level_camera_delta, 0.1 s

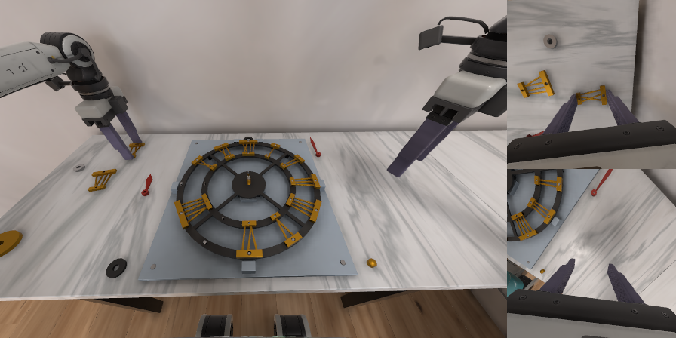R 319 238 254, 0 100 0, 85 0 52, 77. L -387 340 425, 0 100 0, -12 0 99, 67. Base. Head 0 46. Camera 355, 0 72 70, 100 0 0

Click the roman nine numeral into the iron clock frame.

L501490499500499500490 B500500500 E500500
